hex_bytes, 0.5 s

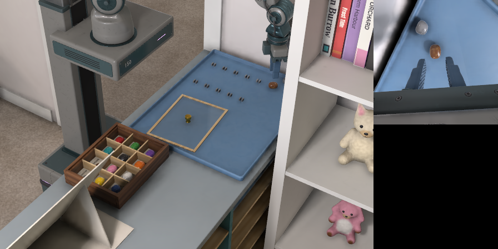R 289 1217 1683, 0 100 0, 9 0 -100, 33. Base. Camera 1291, 0 65 76, 100 0 0

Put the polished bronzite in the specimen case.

8027FD8DD800800800B3A800800800
